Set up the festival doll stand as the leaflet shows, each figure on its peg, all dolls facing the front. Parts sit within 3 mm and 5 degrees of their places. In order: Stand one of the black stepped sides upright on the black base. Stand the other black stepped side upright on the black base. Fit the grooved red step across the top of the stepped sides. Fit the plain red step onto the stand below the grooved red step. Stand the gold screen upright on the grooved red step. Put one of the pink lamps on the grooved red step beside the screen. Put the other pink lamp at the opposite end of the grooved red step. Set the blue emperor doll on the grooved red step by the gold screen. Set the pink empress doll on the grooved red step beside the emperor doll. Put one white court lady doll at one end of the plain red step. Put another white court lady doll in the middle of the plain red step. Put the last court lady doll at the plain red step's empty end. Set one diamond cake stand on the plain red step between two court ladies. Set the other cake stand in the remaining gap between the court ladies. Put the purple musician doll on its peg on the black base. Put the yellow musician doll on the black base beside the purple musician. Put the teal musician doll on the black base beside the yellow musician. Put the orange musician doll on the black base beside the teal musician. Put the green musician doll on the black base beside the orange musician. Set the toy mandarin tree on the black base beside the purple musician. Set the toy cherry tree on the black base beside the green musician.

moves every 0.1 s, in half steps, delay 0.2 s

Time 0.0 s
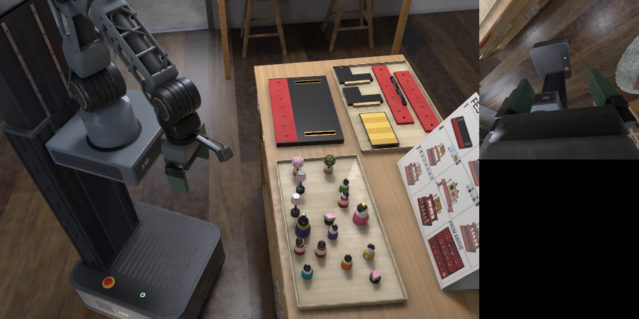C546 R461667402500600500463500407094e410577456

hold
B500500502
B500500507
B499500514
B498500521
B498500528
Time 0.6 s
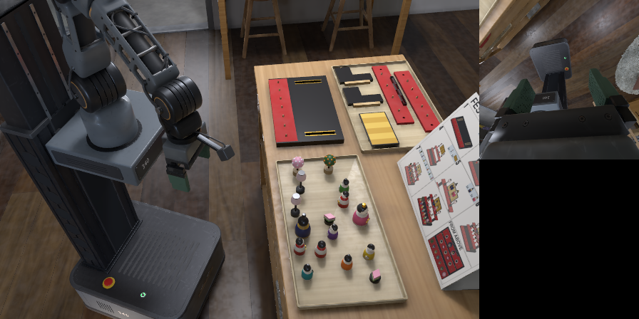C546 R463667404500600500465500406094e410577457

B498500534
R502500501 B498500540
B497500545
B496500551
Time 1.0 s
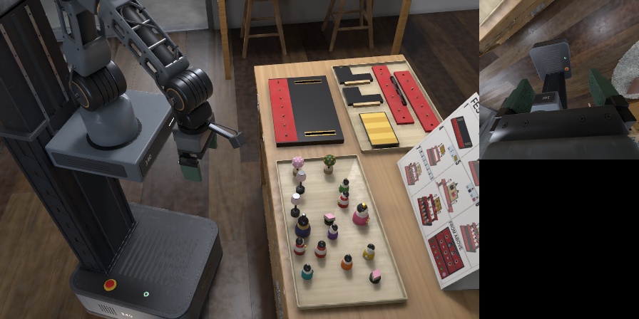C546 R468667411500600500473500404094e411577459

B496500556
B496500561
B496500565
B495500569
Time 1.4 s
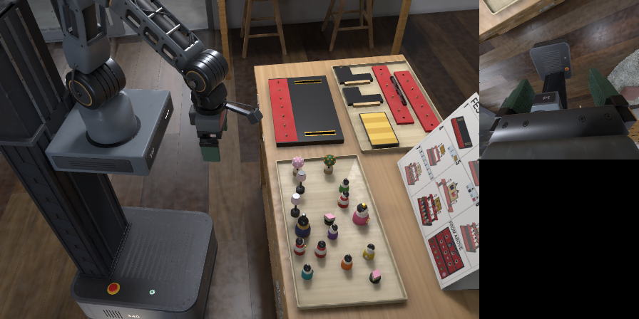C546 R476667429500600500491500400094e412577465

B495500573
B495500577
B495500579
B494500581
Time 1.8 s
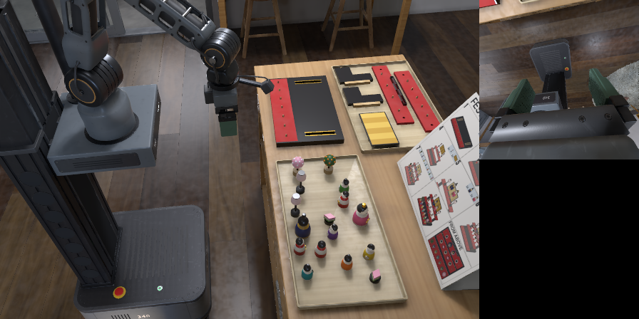C546 R482667451500600500513500401094e411577473

B494500583
B494500584
R501500502 B495500584
B495499584
